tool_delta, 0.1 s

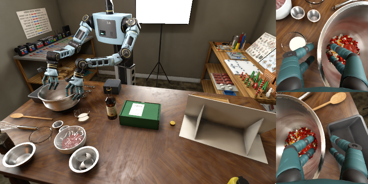R -633 566 899, -17 86 -48, -87 10 49, 38, tips 18 -27 131, 19 27 131, -19 27 131, -19 -27 131. L -428 568 786, -33 86 -39, -87 -11 49, 38, tips 19 27 131, 19 -27 131, -19 -28 131, -19 27 131. Base. Camera 1581, -1 56 83, 100 1 0

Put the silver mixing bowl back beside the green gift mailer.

R500500500500500500495t500504501i500496501m500495500r500504501 L500500500500500500494t500495500i500505500m500505500r500495500 B500500500
